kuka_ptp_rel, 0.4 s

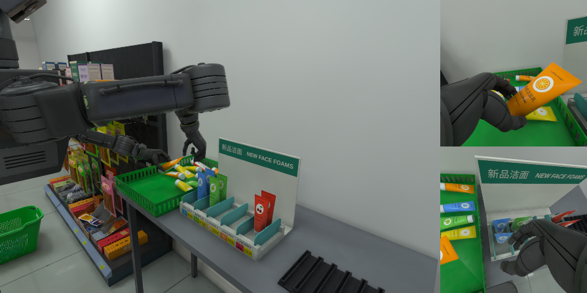R joints 100 33 -108 102 81 -70 120, 524 -69 246, -17 47 -87, 67 -59 -45, 31, tips 13 17 105, 20 61 105, 5 61 105, -8 34 55, -18 33 50. L joints 46 50 -77 114 -3 -55 118, 541 125 145, 38 -45 -81, -90 -37 -22, 33, tips 12 -16 104, 20 -61 106, 5 -61 105, -8 -35 47, -18 -35 43. Torso joints 828. Base. Camera -7 -740 535, 69 67 -28, 70 -71 1

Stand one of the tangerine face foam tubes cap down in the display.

R: PTP_REL {A1 0.35, A2 -3.12, A3 0.21, A4 -1.38, A5 2.49, A6 -0.08, A7 4.87}
R: GRIP(31.6)
L: PTP_REL {A1 -10.88, A2 -8.64, A3 3.00, A4 1.57, A5 -19.69, A6 -5.86, A7 15.43}
L: GRIP(17.8)
